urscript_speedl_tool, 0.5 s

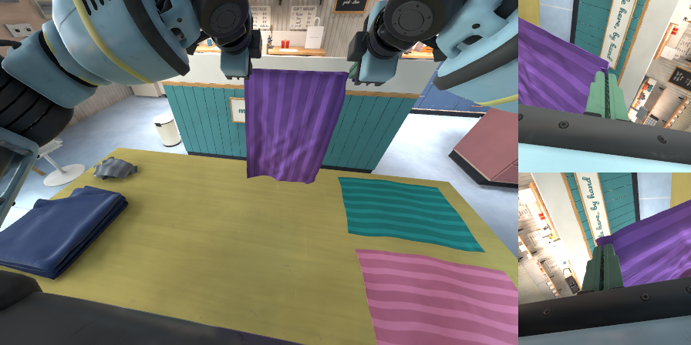R 219 99 445, 13 57 81, -9 82 -56, 2. L -29 100 483, 13 57 81, 8 -82 57, 3. Base. Head 9 43. Camera 1368, 0 68 73, 100 0 0

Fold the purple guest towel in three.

speedl(in_tool([0.000, 0.000, 0.000, 0.00, 0.00, 0.00]), a=5) # right
rq_move(255) # right
speedl(in_tool([0.000, 0.000, 0.000, 0.00, 0.00, 0.00]), a=5) # left
rq_move(245) # left
set_base([-0.067, 0.000, 0.000])
set_head([0.00, 0.00])
